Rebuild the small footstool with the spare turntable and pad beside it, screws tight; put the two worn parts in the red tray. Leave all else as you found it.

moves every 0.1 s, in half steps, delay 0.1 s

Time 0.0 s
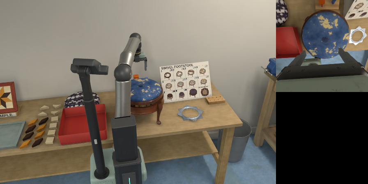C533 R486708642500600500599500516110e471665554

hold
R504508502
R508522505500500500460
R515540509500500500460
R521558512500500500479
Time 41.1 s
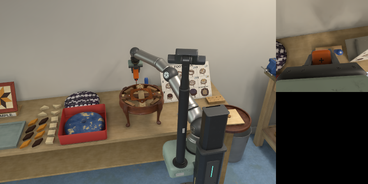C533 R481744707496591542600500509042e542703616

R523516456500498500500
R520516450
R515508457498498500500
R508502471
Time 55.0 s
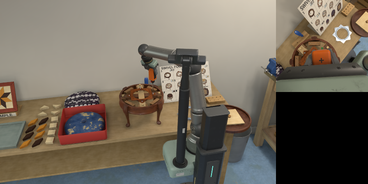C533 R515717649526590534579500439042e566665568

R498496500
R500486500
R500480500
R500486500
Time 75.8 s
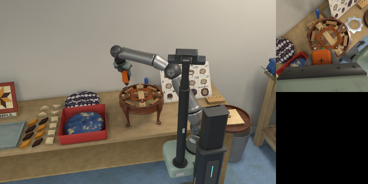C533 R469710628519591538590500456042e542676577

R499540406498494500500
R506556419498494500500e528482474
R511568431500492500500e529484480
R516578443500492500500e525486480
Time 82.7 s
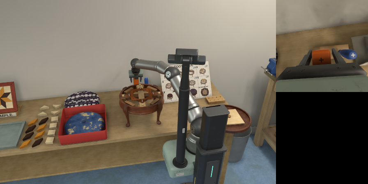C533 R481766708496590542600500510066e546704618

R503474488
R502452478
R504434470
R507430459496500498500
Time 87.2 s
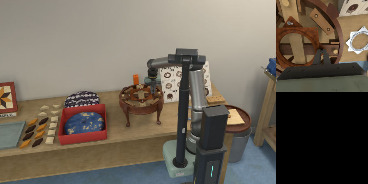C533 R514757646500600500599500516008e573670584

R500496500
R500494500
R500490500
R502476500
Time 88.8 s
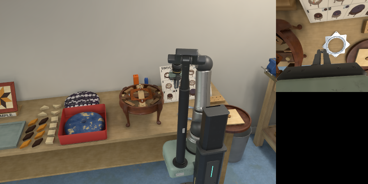C533 R561756659500600499599500516008e586667578

R600538528e538512523
R598540528e540516525
R598540528e540518527
R598540528
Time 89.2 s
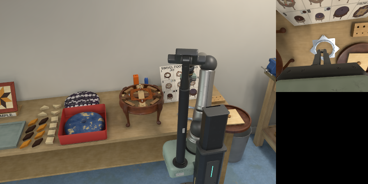C533 R583765665500600499599501516008e593670584

R600540528502502500500
R598542528
R598542527
R598544527
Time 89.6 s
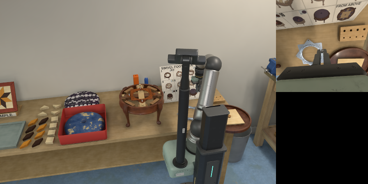C533 R604774671499600500599501515008e603675591

R594548527
R586556525
R574564520
R547558512
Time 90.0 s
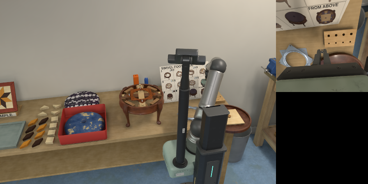C533 R625785677499600500599501515008e613684599

R520546504e521524516
R506524502e511512507
Re504504502
R498500500
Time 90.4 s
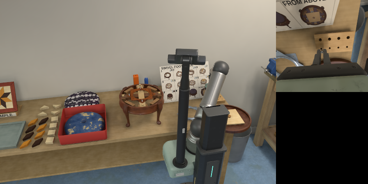C533 R632795679500600500599500515008e618689603

hold
hold
R496506500
R494514498
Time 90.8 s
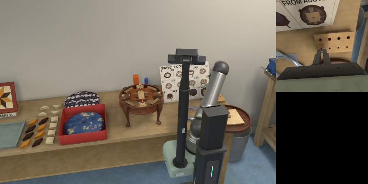C533 R632795679500600500599500515008e618689603

R494520498
R498518500
R500510500
hold
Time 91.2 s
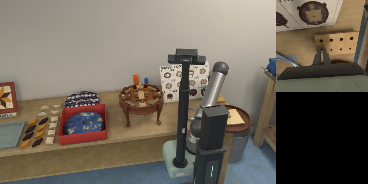C533 R631799679500600500599500515008e618691604

hold
R500500500500500500513
hold
hold
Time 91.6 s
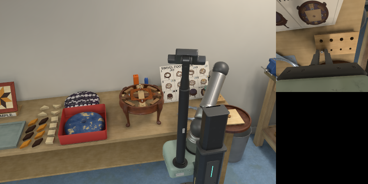C533 R631799679500600500599500515021e618691604

hold
R498490500
R496470500
R482450499
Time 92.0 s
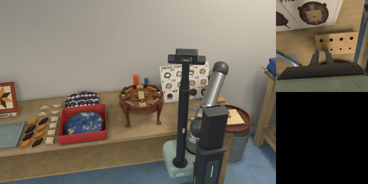C533 R630797679500600500599500515021e618690604

R456440495
R429440493
R415446495
R407454493
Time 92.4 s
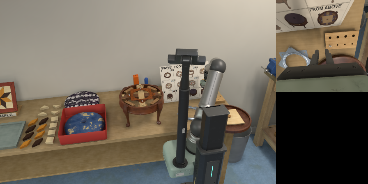C533 R619785678500600501599500515021e612684599

R403458493
R401460492
R403462491
R401462492e467484489
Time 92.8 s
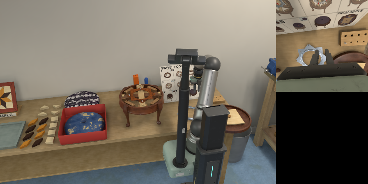C533 R598775676500600500599500515021e602678595

R401464494
R403464493
R401464494
R401464492
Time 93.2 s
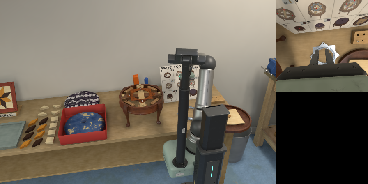C533 R576767675500600500599500515021e594675593

R401464492
R399464492500498500500
R401464492
R401466494
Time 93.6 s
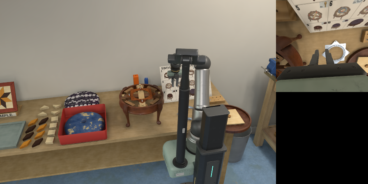C533 R554759673500600500599500516021e586673592

R401466492
R399468492
R399470492e470514522
R399476492
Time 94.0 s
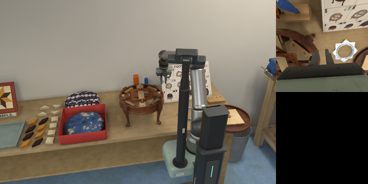C533 R532752671500600500599500516021e578674594

R399478490
R397484488
R397490488
R399498488
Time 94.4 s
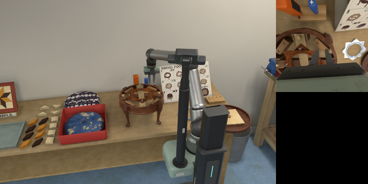C533 R510747669500600500599500516021e569678600

R403512489
R425524492500498500500
R455532493
R482526497
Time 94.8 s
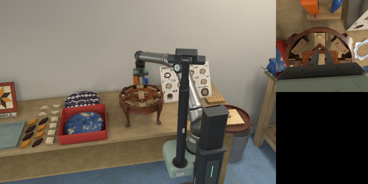C533 R491751666500600500599500516021e558685605

R496514500
hold
hold
hold
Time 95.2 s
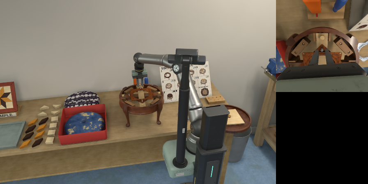C533 R490753666500600500599500516021e556686606

R500506500
R500514500
R500518500
R500516500
hold
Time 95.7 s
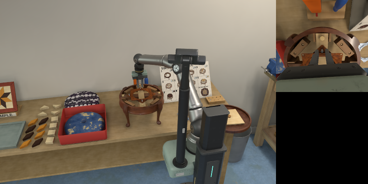C533 R490756666500600500599500516021e556686606

hold
R500500500500500500479
hold
hold
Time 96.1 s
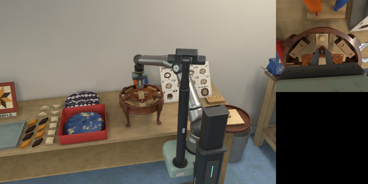C533 R490757666500600500599500516008e556686606

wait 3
R500498500
R500496500
R500496500
R500496500
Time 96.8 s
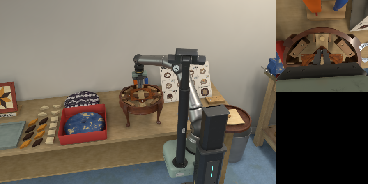C533 R490756666500600500599500516008e556686606

R500494500
R500490500
R502476500
R510462501
